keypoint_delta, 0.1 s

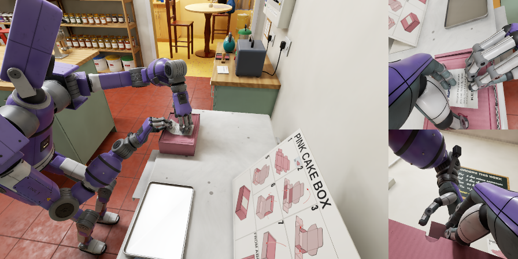R -110 501 653, 94 13 30, 15 -99 -2, 0, tips 15 37 125, 20 51 126, 5 51 123, -12 50 121. L -66 504 673, -9 97 22, -37 -24 90, 61, tips 15 -8 124, 21 -83 125, 4 -86 126, -12 -87 122. Base. Camera 593, 0 63 78, 100 0 0

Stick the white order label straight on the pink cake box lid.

R500494500501497501501497501t500500500i500502500m500502501r500501500 L501507499496497509500502501t500500500i500490500m500500500r500500500 B500500500
